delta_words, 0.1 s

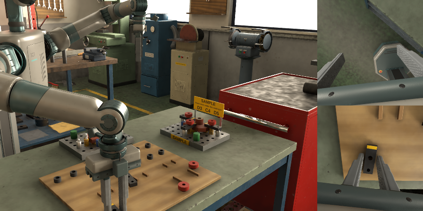R -107 516 708, 0 100 0, 82 0 58, 32. L -97 267 1651, 0 100 0, -2 0 -100, 128. Base. Camera 540, 0 31 95, 100 -1 0

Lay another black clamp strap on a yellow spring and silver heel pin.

R down 1 tipaway 0 close 18 L right 0 tipaway 0 B500500500
